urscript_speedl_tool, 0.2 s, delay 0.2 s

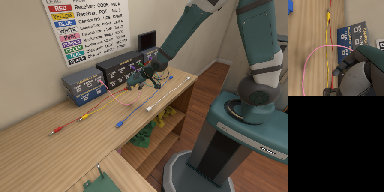R -52 438 627, -3 88 47, -100 0 -6, 18, tips 15 23 124, 15 70 125, 7 43 74. Base. Camera 540, 0 62 79, 100 0 0

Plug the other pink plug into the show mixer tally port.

speedl(in_tool([-0.154, -0.041, 0.058, 0.14, 0.04, 0.31]), a=5)
rq_move(222)
set_thumb([0.000, 0.015, 0.000])
set_index([0.000, -0.010, 0.000])
set_middle([0.000, 0.000, 0.000])
set_base([0.000, 0.000, 0.00])
